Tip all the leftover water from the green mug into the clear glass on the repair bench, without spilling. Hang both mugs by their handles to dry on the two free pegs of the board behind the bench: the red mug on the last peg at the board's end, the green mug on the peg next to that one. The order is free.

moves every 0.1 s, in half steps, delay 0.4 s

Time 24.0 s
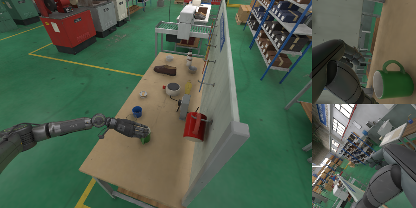C545 R562519283486505599599501514114t518487647i525624648m505625649r485625645l467623622e546599205 L473684375552570549421517560104t518505648i525384649m504384649r485383644l467386627e352632330

L521564513
L526578517
L527582519
L524578518
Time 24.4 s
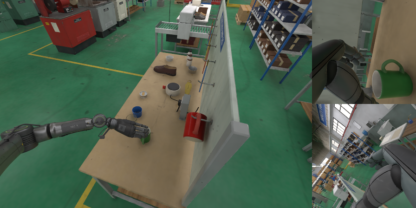C545 R562519283486505599599501514114t518487647i525624648m505625649r485625645l467623622e546599205 L474687376552570549421517559104t518505648i525384649m504384649r485383644l467386627e354636329

L521568516500500500500
L516550512
L511532507
L504516502
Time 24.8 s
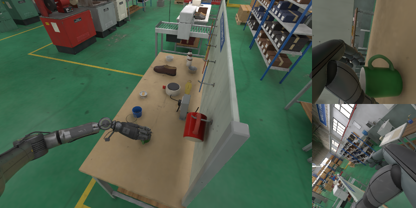C545 R562519283486505599599501514114t518487647i525624648m505625649r485625645l467623622e546599205 L478699379552570550421517559104t518505648i525384649m504384649r485383644l467386627e363646325

hold
hold
hold
hold
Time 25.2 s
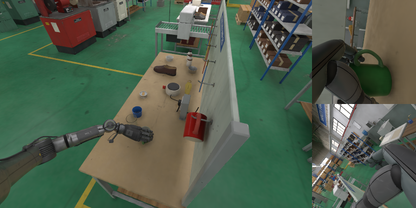C545 R562519283486505599599501514114t518487647i525624648m505625649r485625645l467623622e546599205 L480707381552570549421517559104t518505648i525384649m504384649r485383644l467386627e368651323

hold
L500496500
hold
L500496500
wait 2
Lt500498500i500504500m500503500r500505500l500504502
